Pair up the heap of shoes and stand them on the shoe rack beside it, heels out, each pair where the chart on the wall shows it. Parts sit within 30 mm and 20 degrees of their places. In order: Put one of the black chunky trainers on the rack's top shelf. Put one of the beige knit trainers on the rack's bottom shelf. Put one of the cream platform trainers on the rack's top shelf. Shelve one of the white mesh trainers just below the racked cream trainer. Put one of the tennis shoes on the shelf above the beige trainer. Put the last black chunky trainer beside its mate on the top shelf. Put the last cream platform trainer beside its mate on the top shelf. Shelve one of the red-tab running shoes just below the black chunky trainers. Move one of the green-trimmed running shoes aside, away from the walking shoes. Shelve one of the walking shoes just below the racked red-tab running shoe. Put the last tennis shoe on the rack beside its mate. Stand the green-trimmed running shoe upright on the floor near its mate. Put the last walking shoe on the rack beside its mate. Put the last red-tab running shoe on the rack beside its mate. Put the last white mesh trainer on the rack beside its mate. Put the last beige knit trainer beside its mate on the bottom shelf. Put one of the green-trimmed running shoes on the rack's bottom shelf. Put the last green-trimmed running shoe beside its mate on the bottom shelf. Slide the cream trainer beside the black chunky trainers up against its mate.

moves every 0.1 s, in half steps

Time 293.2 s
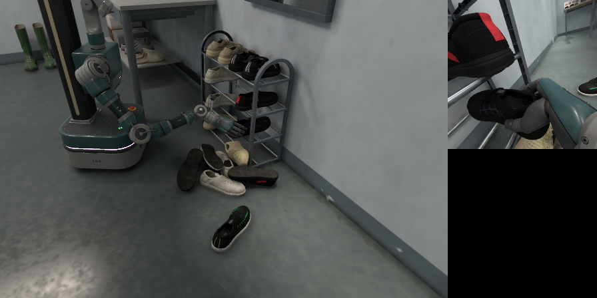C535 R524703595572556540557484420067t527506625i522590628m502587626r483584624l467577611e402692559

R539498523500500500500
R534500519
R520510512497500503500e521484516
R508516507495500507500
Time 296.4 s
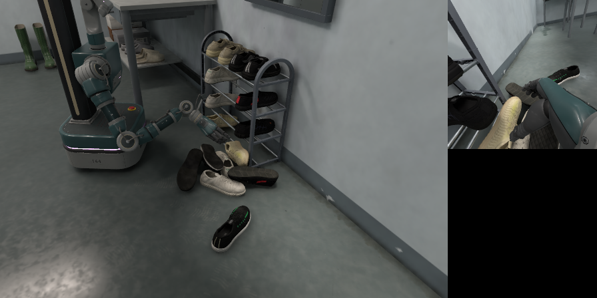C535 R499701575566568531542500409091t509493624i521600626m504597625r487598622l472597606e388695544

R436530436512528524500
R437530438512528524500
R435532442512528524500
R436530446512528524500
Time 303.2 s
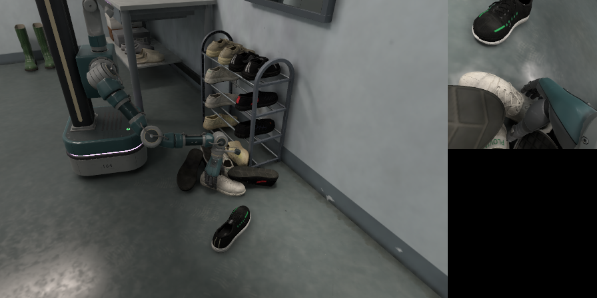C535 R497751545515594530458534416083t515491624i521590627m504588625r487589623l470591609e419685541

Rt503517502i500481501m500487501r500482499l498490503
Rt504527502i500502499m500495500r501482498l500494501
Rt503527499i500493499m500486499r501482497
Rt503522498i500481499m500486499r501483496l501497500
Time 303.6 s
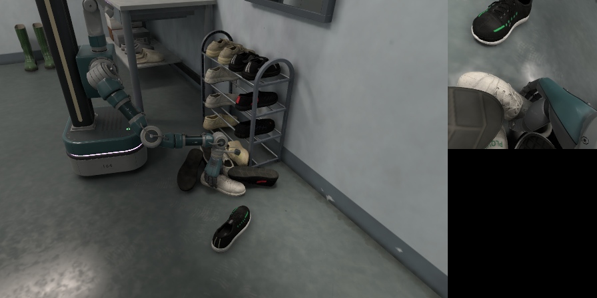C535 R497751544515594530458534416059t519509626i521585627m504582626r487578623l469583611e419686541

Rt502527496i500481498l502494500
R503496503t501532496i500481498m501486498r502483495l502494500
Rt499533496i499482498m501489498r502483495l501495500
Ri499482497l501495499
Rl501495499
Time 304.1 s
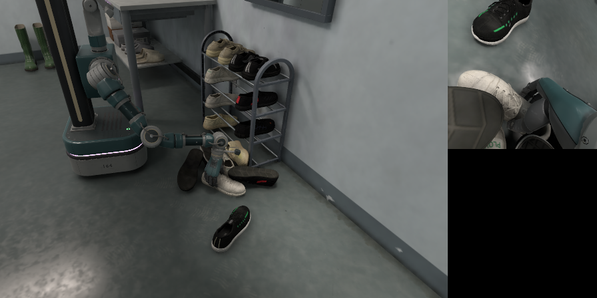C535 R497751544515594530458533416056t522507626i521580627m503578628r487572622l471574610e419686541

R501492502i500482497r502483495l501496499
R495478491
R489460480e488492466
R483448470
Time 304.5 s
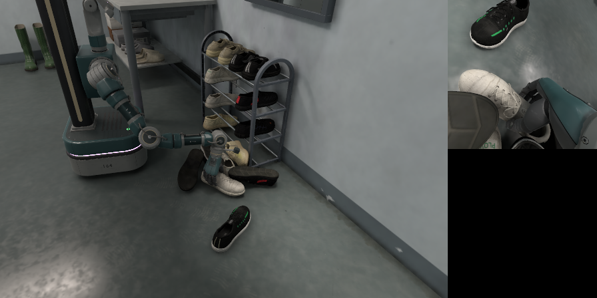C535 R495746542515594530458533416056t524507626i522579627m503577627r488571622l472571609e417685538

R479446471
R472442471
R466438471
R460438470
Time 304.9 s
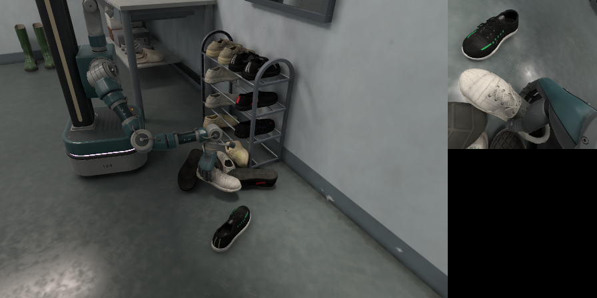C535 R489734536515594530458533416056t524507626i522579627m504576627r488570622l472571609e412684529

R460442473
R473460483
hold
hold
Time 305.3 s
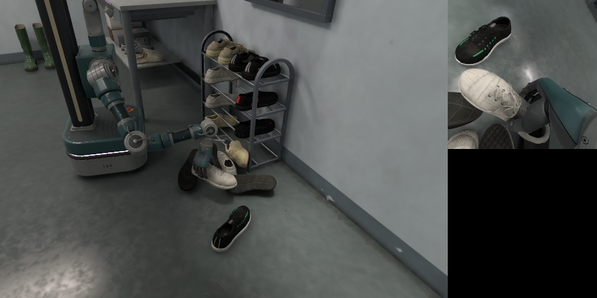C535 R484728533515594530458534416056t524507626i522579627m504576627r488570622l472571609e407682523

hold
hold
hold
hold
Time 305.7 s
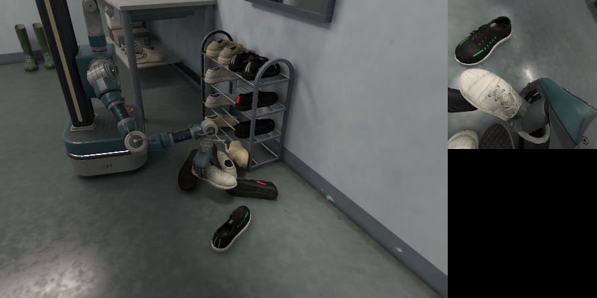C535 R485728533515594530458533416056t524507626i522579627m504576627r488570622l472571609e408682523

hold
hold
hold
hold
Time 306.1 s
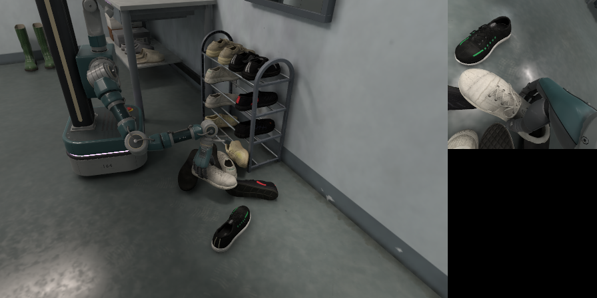C535 R485728533515594530458533416056t524507626i522579627m504576627r488570622l472571609e408682523

hold
hold
hold
hold
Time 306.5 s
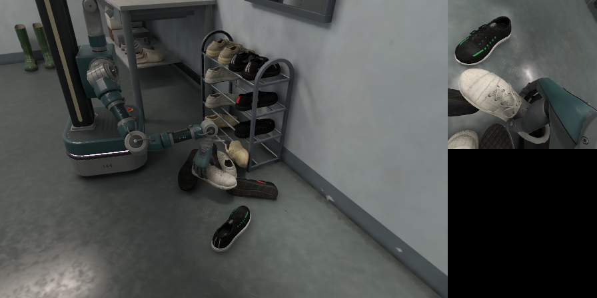C535 R485728533515594530458533416056t524507626i522579627m504576627r488570622l472571609e408682523

hold
hold
R502486480500474497500
R504478461500448497500
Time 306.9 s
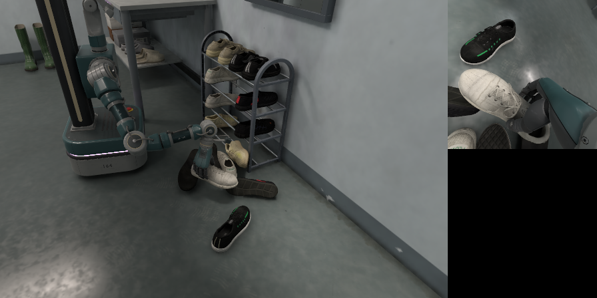C535 R485727532513594531464534413056t524507626i522579627m504576627r488570622l472571609e407681521

R501490438499436498500
R496514426499436498500e462462441
R494534423499436496500e459466446
R494546433499438496500e464474459
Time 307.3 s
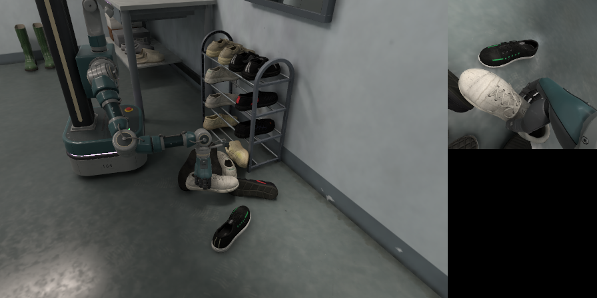C535 R484731516498594533513533406056t524507626i522579627m504576627r488570622l472571609e400674510

R499558457499448498500
R502562480499462498500
R502562496500478497500
R500556500
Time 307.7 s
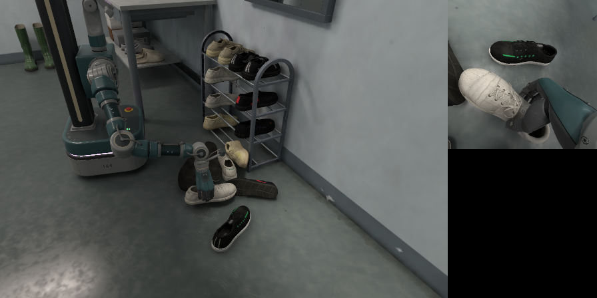C535 R484744512491595531535532412056t524507626i522579627m504576627r488570622l472571609e397674508

R498548501
R500538503
R500520503
hold
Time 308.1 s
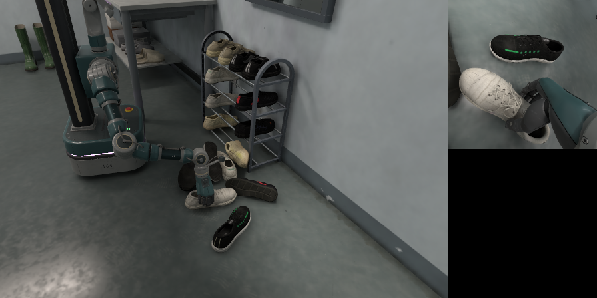C535 R484750512491595531535532412056t525507626i522579627m504576627r488569622l472571609e398678511

R498502501
hold
Rt493507501i500508500m500508500r500508500l500508500
Rt490487499i500515499m500517501r501517502l503508500
Rt490491500i500519498m500519501r502518501l503509500
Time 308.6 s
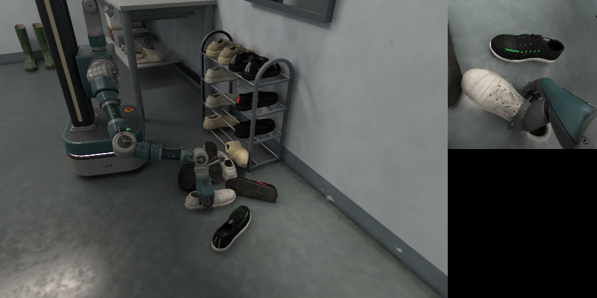C535 R484750512491595531535532412073t518501626i522590627m504588628r489582623l474578610e398678512

Rt494490498i500514498m500518499r502518500l502507500
Rt496487496i500503500m500506498r500514498l500506500
R500498500t497489497i500497500m500499498r498507499l499506499
Ri500496500r498501499l499506499
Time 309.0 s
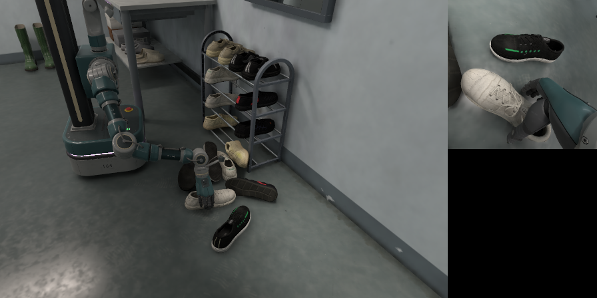C535 R484751512491595531535532412094t513487623i521596626m504596626r489597622l474587609e398678511

Rt498499499i500498500m500498499l499506499
Rt499500500l499504499
Rl499505498
Rl499505498
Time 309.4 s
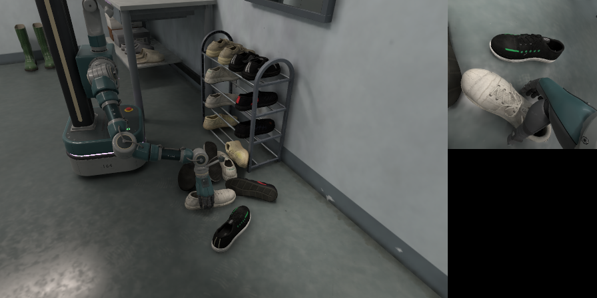C535 R484751512491595531535532412093t512487622i521595626m504595626r488595621l473592608e398678511

Rl500502499
hold
R498498501499500498500
R493500501500504490500l500499501
R487500497499506480500
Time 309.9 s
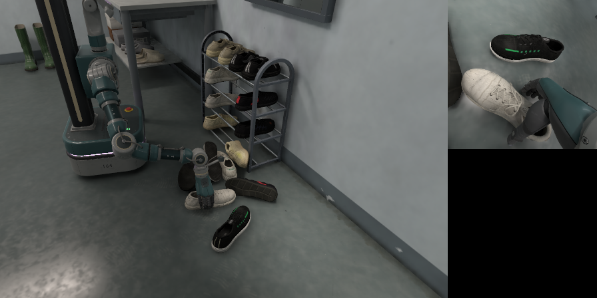C535 R484751512494595531535531412093t512487622i521595626m504595626r488595621l473595607e396678511

R483502498498508476500l500501500
R483500498498508476500l500502499
R482502499500508474500
R482502499500508474500
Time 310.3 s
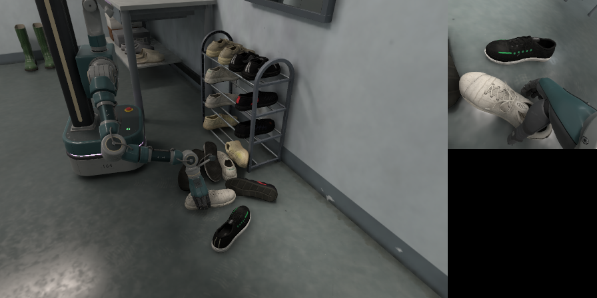C535 R481751512510595530535525410093t512487622i521595626m504595626r488595621l473595607e386678506

R482502499500508474500
R482500499500506474500
R482502499500506474500e457504494
R482504499498508476500
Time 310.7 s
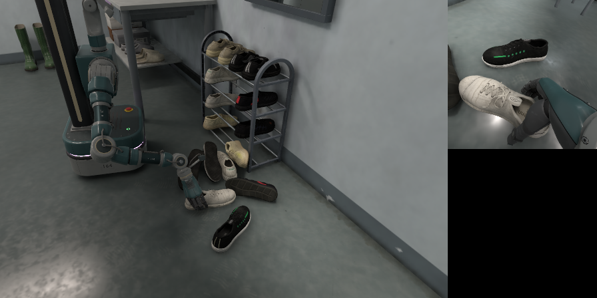C535 R478752512531591529535517408093t512487622i521595626m504595626r488595621l473594607e376678504

R482504499498508476500
R483504501500508474500
R486502501500508474500
R486502501498508476500
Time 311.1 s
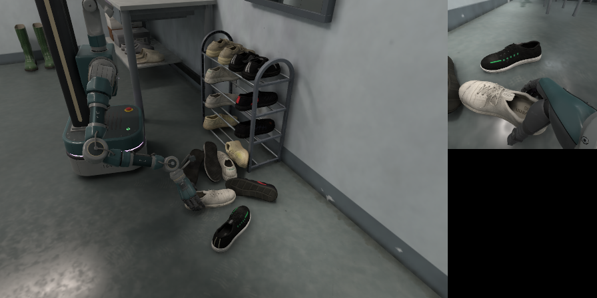C535 R475752512548584526532511406093t512487622i521595626m504595626r488595621l473594607e367683507

R486504501498508476500
R487504500500506474500
R488502502500506474500
R490502500498508476500
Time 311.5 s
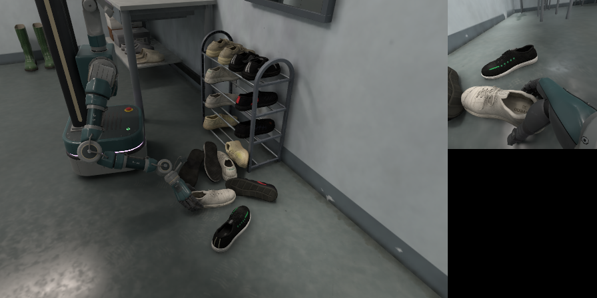C535 R474753512562575523529506405093t512487622i521595626m504595626r488595621l473594607e357690514

R494502502498508476500e467540552
R494504502498508476500
hold
R498500501501502494500
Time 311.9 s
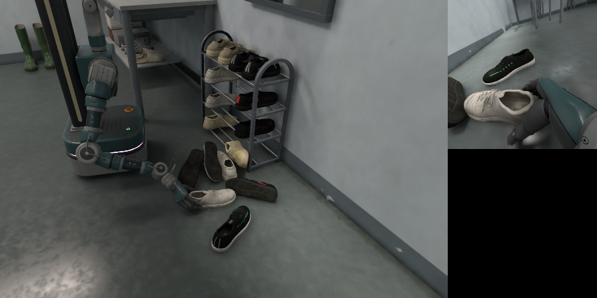C535 R472753512574564519524500403093t512487622i521595626m504595626r488595621l473595607e352697524

hold
hold
Rt502512502i500494500m500493500r500493500l499496502
Rt503522503i500481501m500484500r499482500l495494502
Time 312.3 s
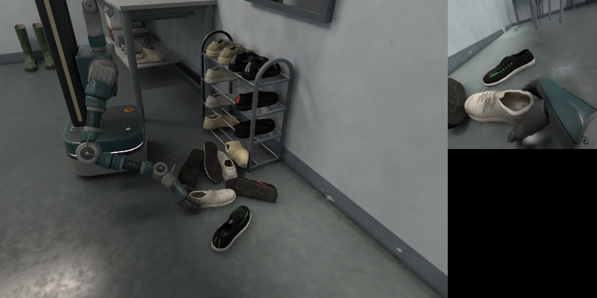C535 R473753512575563519524500403088t512490623i521593626m504593626r488594621l473593608e352697525

Rt504531502i500481500l495493503
Rt504527500i500483499m500487500r499486500
Rt505529497i499483498m500487500r500486500
Rt505538496i499482497r500486499l500498500
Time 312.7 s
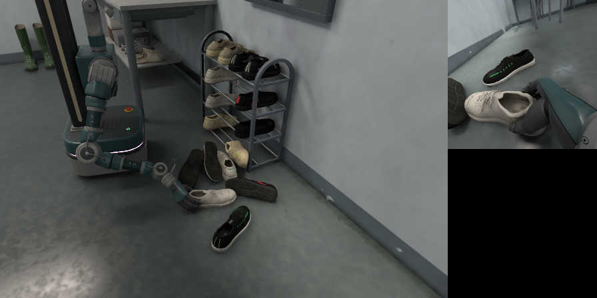C535 R473753512575563519524500403059t517505625i521579626m503581627r486579622l468586610e352697525

Rt503539496i499482497m500486499r500485498
Rm501488499r501485497l501497500
Rt500539495m501488498l502495500
Rt499539495l502494500
hold
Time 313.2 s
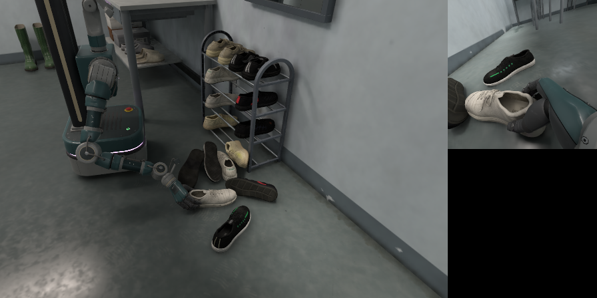C535 R473753512575563519525500403058t520505626i521578627m503579628r486577623l470578610e351697525

hold
R500482500
R500462500
R502446499e495476471
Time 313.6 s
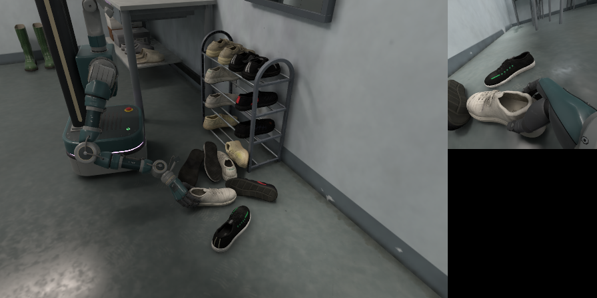C535 R472748512575564519524500403058t520505626i521578626m503579628r486576623l470578610e351696523

R502442499e495474468
R500438497e495472468
R500438497e495474471
R502456499e498484481
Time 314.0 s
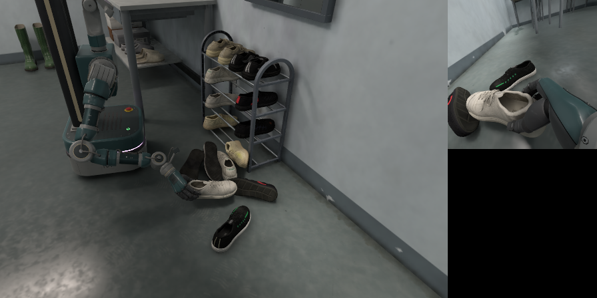C535 R472736512575564519524500403058t520505626i521578626m503579628r486576623l470578610e350690516

Re499496493
hold
R498498501500500497500
hold
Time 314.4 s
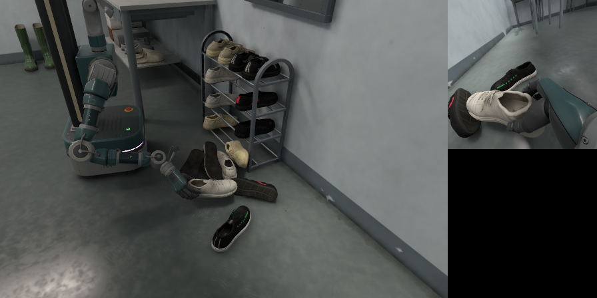C535 R472735512575563519524500403058t520505626i521578626m503579628r486576623l470578610e350689515

hold
hold
R500498500
R502498499
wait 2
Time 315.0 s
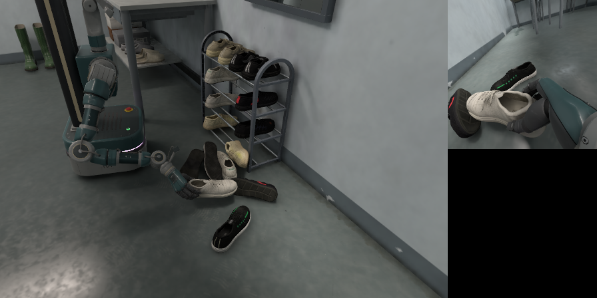C535 R473735512575563519524500403058t520505626i521578627m503579628r486576623l470578610e350690515

hold
R499498498 B496501500
B484503500
B468506501
B455509501
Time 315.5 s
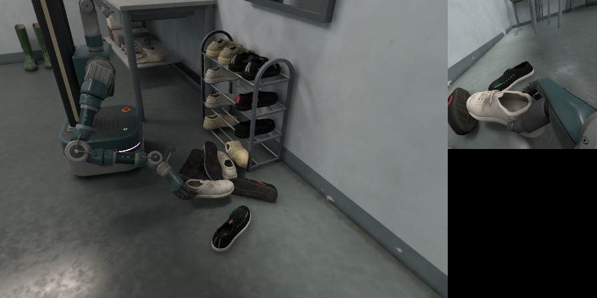C535 R467736512575563519524500403058t520505626i521578626m503579628r486576623l470578610e343689515

B450510502
B454509501
B466506501
R501500502 B484503501
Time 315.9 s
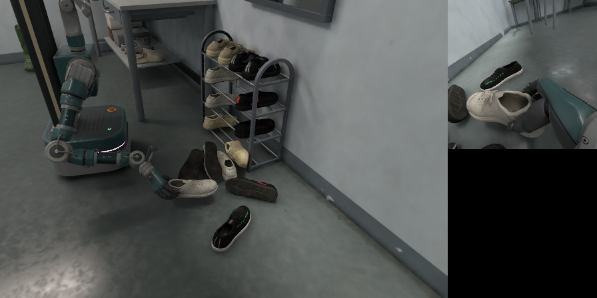C535 R449735511575563519525500403058t520505626i521578627m503579628r486576623l470578610e324689514

hold
hold
hold
hold
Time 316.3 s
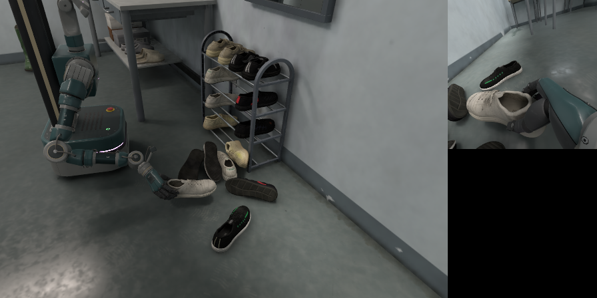C535 R447736512575563520525500403058t520505626i521578626m503579628r486576623l470578610e324690514

hold
R501468517515482493500
R503438539529466485500
R503420564530460483500e492428437
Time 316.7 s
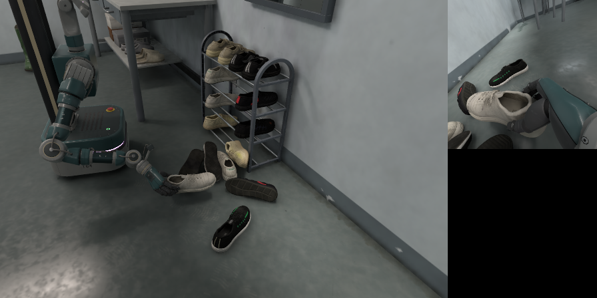C535 R448729516575557534537508407058t520505626i521578626m503579628r486576623l470578610e322684509

R502420586524460488500e506432444
R505420601517462489500e516446456
R504426607511464491500e525460467
R504430613505468493500e535470474
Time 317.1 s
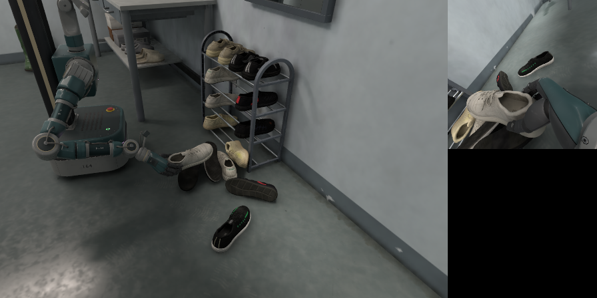C535 R448713538565546561561516422058t520505626i521578626m503579628r486576623l470578610e325672499

R505432614501470494500
R506436616499472496500
R508438617496474495500
R508440622493476495500e581498499
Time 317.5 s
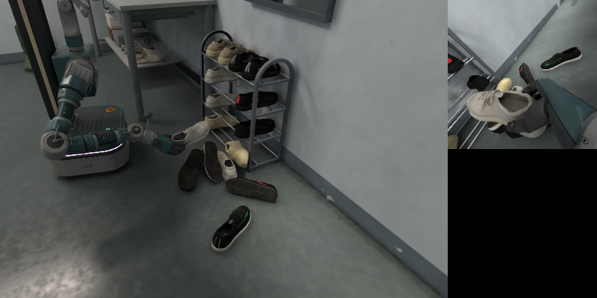C535 R448700562553545572576513436058t520505626i521578626m503579628r486576623l470578610e337669496

R508442625489478496500e594504509
R510446623486482499500e595530531
R514450622483484498500e595556557
R519454626479484496500e600574586
